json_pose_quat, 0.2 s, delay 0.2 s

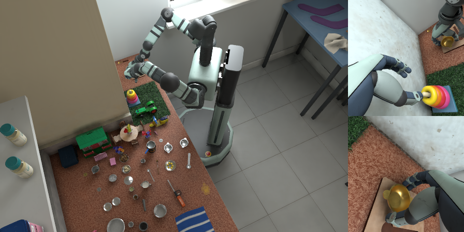R 545 -90 21, -2 -2 -100, 97 25 -2, 61, tips 13 2 104, 20 76 105, 5 76 105, -8 34 55. L 469 108 220, 0 0 -100, -90 43 0, 41, tips 12 -13 105, 20 -67 106, 5 -66 106, -8 -34 56. Base. Camera -15 1054 1557, 12 -48 -87, -98 -22 -1
{"right": {"position": [0.545, -0.090, 0.021], "rotation": [0.002, -0.613, -0.790, 0.012], "gripper": 0.061, "thumb": [0.013, 0.002, 0.104], "index": [0.020, 0.076, 0.105], "middle": [0.005, 0.076, 0.105], "ring": [-0.008, 0.034, 0.055]}, "left": {"position": [0.469, 0.108, 0.220], "rotation": [0.001, 0.534, -0.846, 0.000], "gripper": 0.041, "thumb": [0.012, -0.013, 0.105], "index": [0.020, -0.067, 0.106], "middle": [0.005, -0.066, 0.106], "ring": [-0.008, -0.034, 0.056]}, "base": [0.000, 0.000, 0.000]}

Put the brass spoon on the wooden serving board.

{"right": {"position": [0.551, -0.097, 0.057], "rotation": [0.002, -0.639, -0.769, 0.012], "gripper": 0.049, "thumb": [0.013, 0.010, 0.104], "index": [0.020, 0.068, 0.105], "middle": [0.005, 0.070, 0.105], "ring": [-0.008, 0.034, 0.054]}, "left": {"gripper": 0.042, "thumb": [0.013, -0.012, 0.105], "ring": [-0.008, -0.034, 0.055]}}
